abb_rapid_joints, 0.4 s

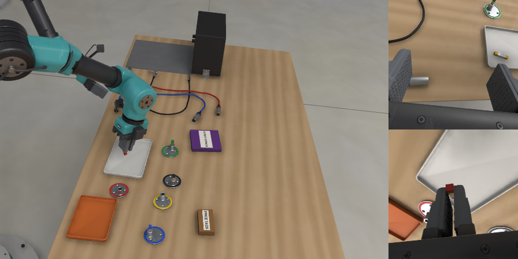R joints -16 49 86 -20 66 86, 659 -122 79, -22 -6 -97, 81 55 -21, 7. L joints -14 28 129 8 -32 156, 604 141 135, 80 -32 -51, -34 -94 5, 94. Camera 636 -1131 949, 18 77 -62, 98 -16 9
T_ROB_R: MoveAbsJ [-16.2,48.8,85.8,-20.0,66.2,86.1], vmax, fine, tool0;
T_ROB_R: g_MoveTo 6.9;
T_ROB_L: MoveAbsJ [-13.6,28.1,129.1,7.6,-31.7,156.5], vmax, fine, tool0;
T_ROB_L: g_MoveTo 94.0;

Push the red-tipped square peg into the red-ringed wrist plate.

T_ROB_R: MoveAbsJ [-11.2,48.0,80.9,-4.6,70.8,82.9], vmax, fine, tool0;
T_ROB_R: g_MoveTo 0.0;
